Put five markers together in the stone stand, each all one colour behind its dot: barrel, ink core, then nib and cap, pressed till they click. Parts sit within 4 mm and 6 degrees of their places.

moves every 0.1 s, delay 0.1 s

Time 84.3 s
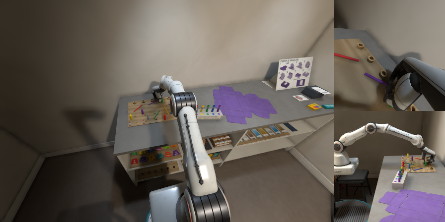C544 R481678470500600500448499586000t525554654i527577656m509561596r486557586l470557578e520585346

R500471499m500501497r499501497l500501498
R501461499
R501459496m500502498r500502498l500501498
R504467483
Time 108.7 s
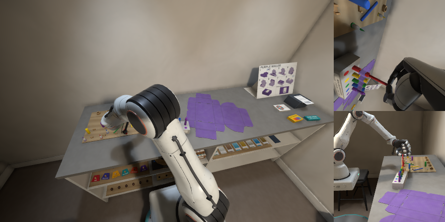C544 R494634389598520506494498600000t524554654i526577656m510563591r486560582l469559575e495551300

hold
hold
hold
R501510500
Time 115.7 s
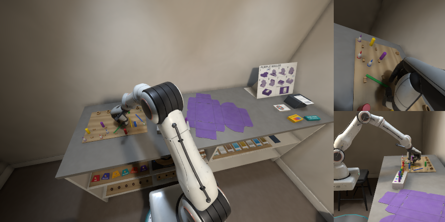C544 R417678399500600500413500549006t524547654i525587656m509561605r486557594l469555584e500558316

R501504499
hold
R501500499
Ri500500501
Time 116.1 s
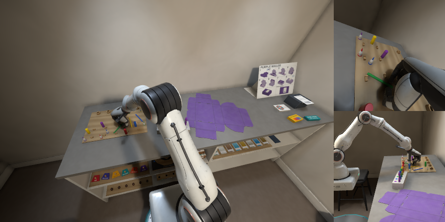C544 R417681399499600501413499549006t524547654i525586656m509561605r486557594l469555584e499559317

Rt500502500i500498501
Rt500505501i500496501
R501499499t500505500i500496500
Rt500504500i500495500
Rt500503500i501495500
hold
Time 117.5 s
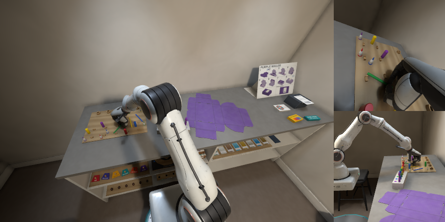C544 R417681399499600501413499549000t525554654i527578656m509562602r486557591l470556582e499559317

R501490500r500500496
R501488500m500500496r500501496l500501497
R501486500m500500496r500501496l500501497
R501477500
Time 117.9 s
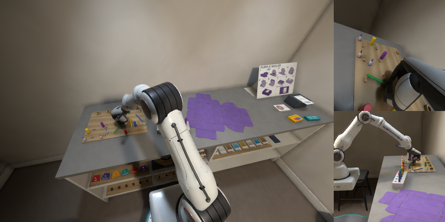C544 R417678399499600501413499549000t524555654i526577657m509562597r486557586l470557578e500558316

R501468500m500501497r499501497l500501497
R501465499499500500500
R501470499m500501498r499502498
R501482500
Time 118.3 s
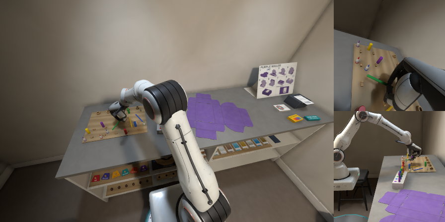C544 R417666399499600500413499549000t524555654i526577657m509563593r486558582l469558574e502554312

hold
R501499499
hold
R503498499
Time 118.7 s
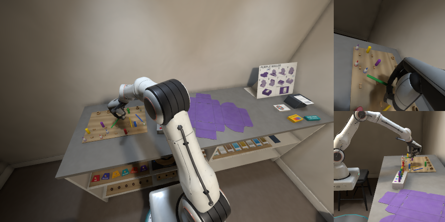C544 R417662399499600500413500549000t524555654i526577657m509563592r486560581l469558574e503553311

R512494498500501500500
R524489497500504500500
R537482496500508501500
R547480495500512500500
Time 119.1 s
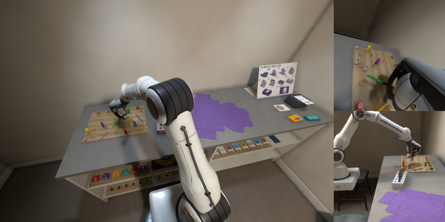C544 R422660398499600500414499551000t524555654i526577657m509563592r486560581l469558574e506550309

R551478494500515499500
R551478494500517499500
R550477494501518498500
R548479494502518496500
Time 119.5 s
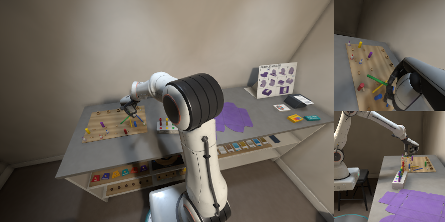C544 R443651396498600501427498569000t524555654i526577657m509563592r486560581l469558574e517541297

R546480495503518494500
R543481495503517493500
R537483495503516491500
R532485496504514489500
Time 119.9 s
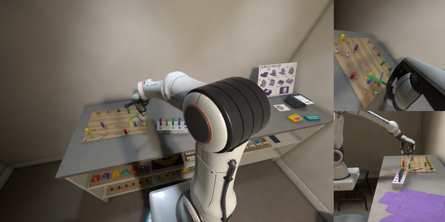C544 R462643394504600504448498585000t524555654i526577657m509563592r485560581l469558574e526537283

R529486496505513488500
R529485496505513486500
R527486497505513484500t501503500i501496498
R525487498505512483500
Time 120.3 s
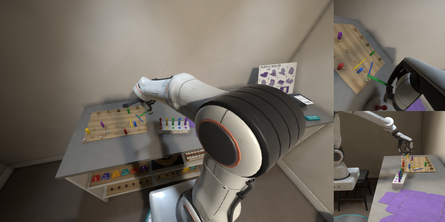C544 R476637393519598508466499594000t524555654i526577657m509563592r485560581l469558574e529535275

R523489498505510483500
R521490498504510482500
R520491499503510481500
R518491499503509481500
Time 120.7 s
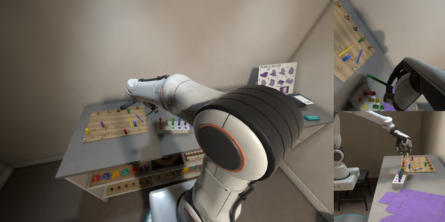C544 R488632392543590509482498598000t524555655i527577657m509563592r485560581l469558574e527535276

R517493499502507481500
R517493499502507480500
R517493499502507480500
R517494499501507480500
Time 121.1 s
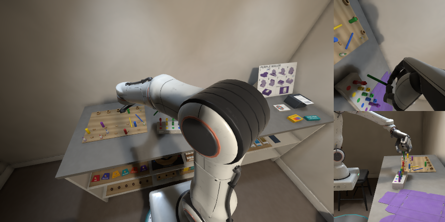C544 R496628391565575506493498600000t524555655i527577657m509563592r485560581l469558574e522537281

R517494499500507480500
R517495499500506481500
R517496499500506480500
R518497499500506480500
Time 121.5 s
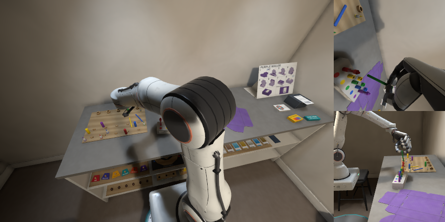C544 R505624390584555499503498600000t524555655i527577657m509563592r485560581l469558574e515539288

R517501499499505481500
R516506499499504483500
R514512499499504486500
R509517500499503491500
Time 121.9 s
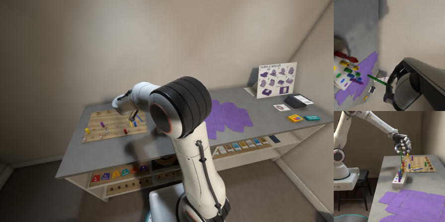C544 R513624389595532492510497599000t524555655i527577657m509563592r485560581l469558574e508544296

R505515500
R502507499500500498500
R501501499
hold
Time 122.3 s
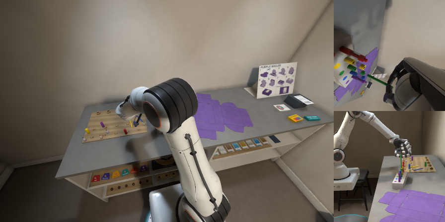C544 R515629389597523489512497599000t524555655i527577657m509563592r485560581l469558574e504547301

hold
hold
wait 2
R502502500499500502500
R502504500498500503500
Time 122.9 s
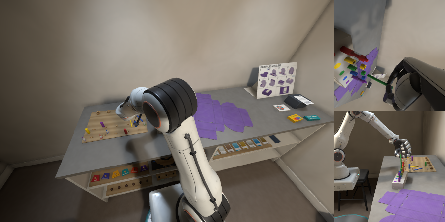C544 R515629389597523489512497599000t524555655i527577657m509563592r485560581l469558574e504547301

R502503500498500503500
R501502500
R501502499
R501503499
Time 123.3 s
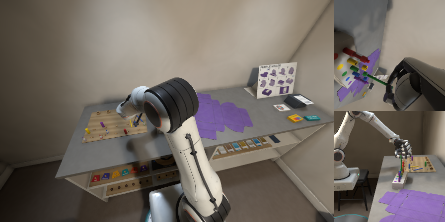C544 R515631389596526489512500599000t524555655i527577657m509563592r485560581l469558574e505547301

R501507499
R501510499
R501513499
R501514499
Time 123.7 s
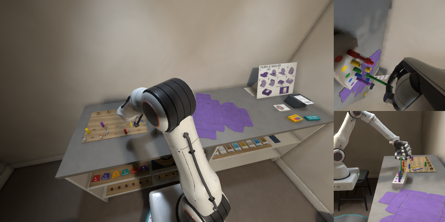C544 R515635389596526489512499599000t524555655i527577657m509563592r485560581l469558574e504548302

R501509499
hold
hold
R501508499
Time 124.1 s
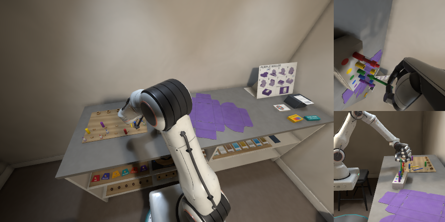C544 R515638389596526489512500599000t524555655i527577657m509563592r485560581l469558574e502549304

R501518499
R502523500
R501523500
R501519499
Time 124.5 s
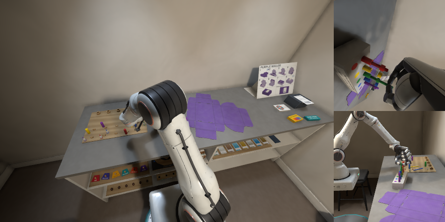C544 R515646389596526489512499599000t524555655i527577657m509563592r485560581l469558574e500551307

R501513499
hold
R501501499
R501499499
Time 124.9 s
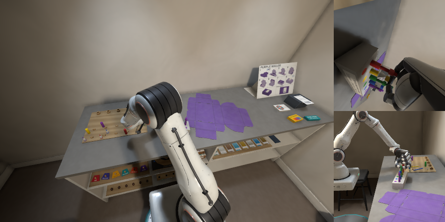C544 R515651389596526489512499599000t524555655i527577657m509563592r485560581l469558574e498554309

hold
Rt500502499
R501499499500499500500t500501500i500499500
R501499499500498500500t500499500i500501500
Rt500498500i500502500
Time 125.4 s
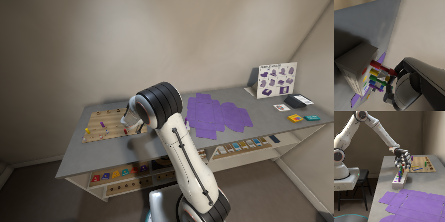C544 R515651389596526490511500599000t524555655i526577657m509563592r485560581l469558574e498554309

Rt500497500i500502500
Rt500497500i499504500m500500501r500500501l500500501
Rt500493500i499508500m500499507r500498506l501498505
Rm499500509r500499506l500499505
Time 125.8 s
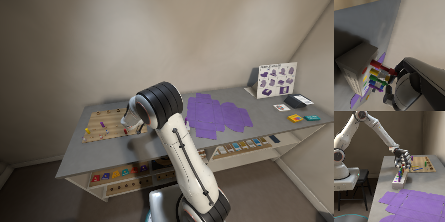C544 R515651389596526491510500600000t524552655i526581657m509563592r486559582l469558574e498554309

Rm499500509r500499504l500499503
Rm500500503r500500503l500500502
Rm500500503r500500503l501500502
Rt500501500m500500503r500500503l501500502
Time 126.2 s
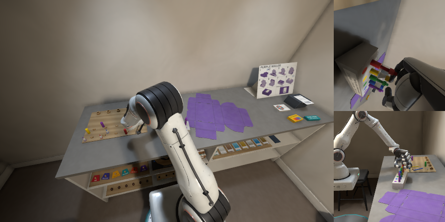C544 R515651389596526491510500600007t524546655i526587657m509562601r486558588l469557579e498554309

R501497499r500500503l501500502
R501486499501500502500m500500503r500500503l500500502
R498476500500500504500l500500502
R487477504495501507500r500499502l500500502
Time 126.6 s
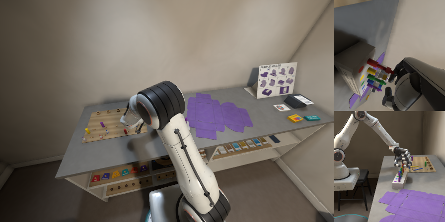C544 R515647389596528491510499600006t524547655i526587657m509562605r486558592l469557582e499552307

R476486508489503509500
R471496510485503509500l501499501
R473503510483502508500l501499501
R475505509483501509500
